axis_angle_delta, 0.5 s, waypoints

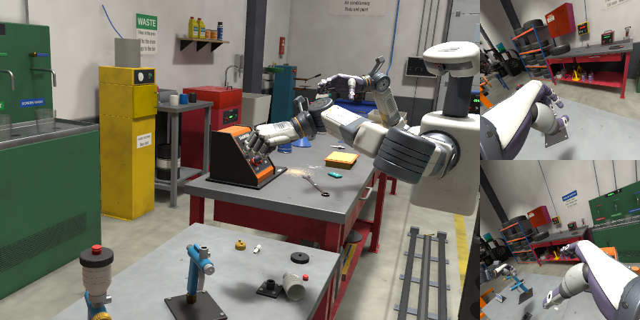R 451 -77 526, -1 90 -43, 94 16 31, 96, tips 15 -12 123, 21 106 124, 4 106 125, -13 107 122, -28 104 102. L 490 440 372, 52 2 -85, -50 -81 -32, 8, tips 16 -30 123, 16 -63 124, 6 -44 74, -10 -40 66, -21 -39 59. Base. Camera -90 1501 654, 49 -84 -24, -86 -51 5

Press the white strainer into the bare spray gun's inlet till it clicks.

right position: 0.0 0.0 0.0
left position: 3.1 -5.8 -9.6; rotation: 0.20 0.60 -0.78 21.5; gripper: 1.5; thumb: -0.1 0.5 0.1; index: -0.1 -0.5 0.2; middle: 0.0 0.0 0.1; ring: 0.0 0.0 0.0; little: 0.0 0.0 0.1
base: 0.0 0.0 0.0
